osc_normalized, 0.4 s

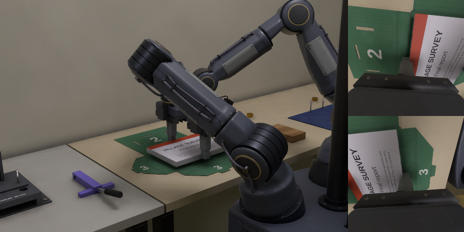R 342 121 27, -2 -1 -100, -100 0 2, 0. L 506 121 28, 2 0 -100, -100 0 -2, 0. Base. Camera -638 997 551, 76 -59 -29, -62 -79 -2

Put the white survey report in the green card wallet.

[-0.006, -0.003, -0.065, -0.005, 0.010, -0.006, 0.99, 0.007, -0.007, -0.067, 0.000, 0.000, 0.000, 0.98, 0.000, 0.000, 0.000]
